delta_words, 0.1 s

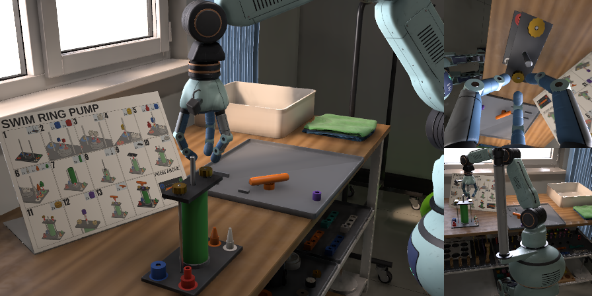R -33 337 961, 0 100 -1, -76 0 65, 32, tips 0 -24 146, 21 12 146, -21 12 146. Base. Camera 565, 0 32 95, 100 0 0

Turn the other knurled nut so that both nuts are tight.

R left 2 up 18 near 5 ccw 9 open 1t500501500i500500500m500500500 B500500500
